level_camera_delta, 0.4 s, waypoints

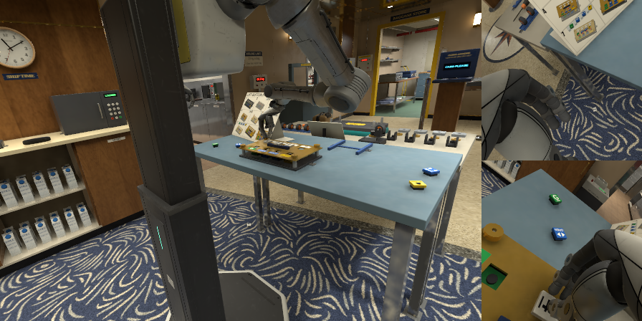R 105 264 1099, 0 100 0, -67 0 75, 3, tips 17 41 133, 25 60 135, 7 61 135, -11 44 71. L -379 121 1540, -25 97 -8, -91 -26 -31, 44, tips 14 -21 135, 26 -80 136, 7 -81 135, -11 -44 71. Base. Camera 1196, -3 33 94, 100 9 0

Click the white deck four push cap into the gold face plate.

R500516500500500500503t499498501i500501501m500501501r501500500 L500500500500500500501t500500500i500500500m500500500r500500500 B500500500
